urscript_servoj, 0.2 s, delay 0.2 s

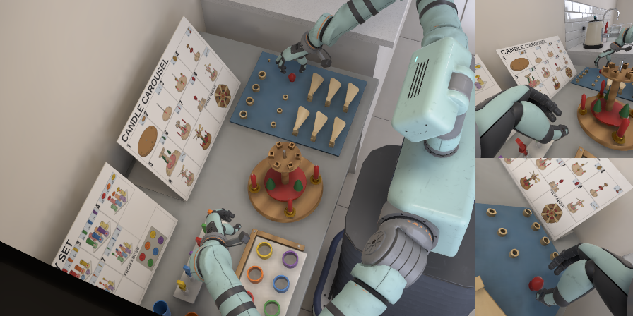R joints 43 83 -68 108 58 -33 51, 458 -358 861, 0 0 -100, 97 26 0, 37, tips 12 15 105, 18 64 105, 3 64 105. L joints 35 73 -36 110 125 -57 21, 424 197 991, -34 -51 -79, -84 55 1, 16, tips 13 -25 105, 18 -54 105, 3 -53 105. Torso joints 288. Base. Camera 105 699 2453, 23 -41 -89, -93 -35 -8
servoj([0.7445, 1.4566, -1.1792, 1.8782, 1.0127, -0.5813, 0.8954]) # right
rq_move(139) # right
set_thumb([0.012, 0.015, 0.105]) # right
set_index([0.018, 0.064, 0.105]) # right
set_middle([0.003, 0.064, 0.105]) # right
servoj([0.6137, 1.2656, -0.6231, 1.9167, 2.1800, -0.9937, 0.3677]) # left
rq_move(204) # left
set_thumb([0.013, -0.025, 0.105]) # left
set_index([0.018, -0.054, 0.105]) # left
set_middle([0.003, -0.053, 0.105]) # left
set_torso([0.288])
set_base([0.000, 0.000, 0.0000])

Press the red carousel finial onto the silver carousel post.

servoj([0.7392, 1.4500, -1.1741, 1.8778, 0.9962, -0.5861, 0.9069]) # right
set_thumb([0.013, 0.015, 0.105]) # right
rq_move(203) # left
set_index([0.018, -0.053, 0.106]) # left
set_base([0.000, 0.000, 0.0002])
